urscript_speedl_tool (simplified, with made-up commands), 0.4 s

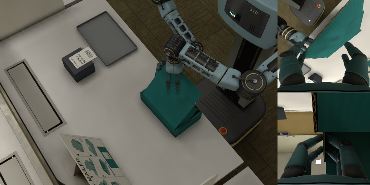R 64 1446 884, -78 4 -63, 63 2 -78, 0, tips 19 -6 130, 19 8 130, -19 8 131, -19 -6 130. L 128 1339 827, 7 100 5, -17 6 -98, 104, tips 18 60 131, 19 -60 131, -19 -60 131, -19 60 131. Base. Camera 2316, -1 87 49, 100 2 0

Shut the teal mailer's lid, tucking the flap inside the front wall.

right: speedl(in_tool([0.000, 0.000, -0.001, 0.00, 0.00, 0.00]), a=5)
right: rq_move(255)
right: set_thumb([0.000, 0.000, 0.000])
right: set_index([0.000, 0.000, 0.000])
right: set_middle([0.000, 0.000, 0.000])
right: set_ring([0.000, 0.000, 0.000])
left: speedl(in_tool([0.024, -0.010, 0.051, -0.28, -0.25, 0.01]), a=5)
left: rq_move(18)
left: set_thumb([0.000, 0.000, 0.000])
left: set_index([0.000, 0.000, 0.000])
left: set_middle([0.000, 0.000, 0.000])
left: set_ring([0.000, 0.000, 0.000])
set_base([0.000, 0.000, 0.000])
